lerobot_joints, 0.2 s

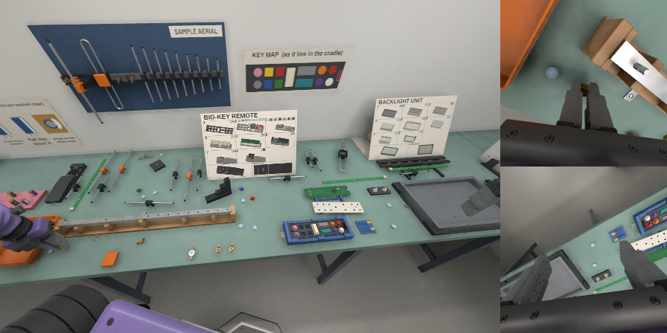R joints 148 74 46 95 -29 -128 62, 461 -450 1164, 0 0 -100, 0 100 0, 94. L joints 144 133 61 80 -77 -120 -138, 211 713 884, 10 -10 -99, 72 -68 14, 11. Torso joints 804. Base. Head 14 46. Camera 129 20 1521, 68 17 -72, 25 -97 0
{"right_j1.pos": 148.5, "right_j2.pos": 73.5, "right_j3.pos": 46.1, "right_j4.pos": 94.8, "right_j5.pos": -28.8, "right_j6.pos": -127.7, "right_j7.pos": 62.2, "right_grip.pos": 100, "left_j1.pos": 143.7, "left_j2.pos": 133.2, "left_j3.pos": 60.9, "left_j4.pos": 79.7, "left_j5.pos": -76.9, "left_j6.pos": -119.8, "left_j7.pos": -138.3, "left_grip.pos": 12, "t1.pos": 804.0, "forward.pos": 0.0, "left.pos": 0.0, "turn_left.pos": 0.0, "pan.pos": 14.2, "tilt.pos": 45.7}

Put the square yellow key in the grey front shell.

{"right_j1.pos": 148.5, "right_j2.pos": 73.6, "right_j3.pos": 46.1, "right_j4.pos": 94.9, "right_j5.pos": -28.8, "right_j6.pos": -127.8, "right_j7.pos": 62.2, "right_grip.pos": 100, "left_j1.pos": 138.1, "left_j2.pos": 133.9, "left_j3.pos": 68.2, "left_j4.pos": 85.7, "left_j5.pos": -69.3, "left_j6.pos": -127.3, "left_j7.pos": -131.8, "left_grip.pos": 9, "t1.pos": 804.1, "forward.pos": 0.0, "left.pos": 0.0, "turn_left.pos": 0.0, "pan.pos": 14.2, "tilt.pos": 45.7}
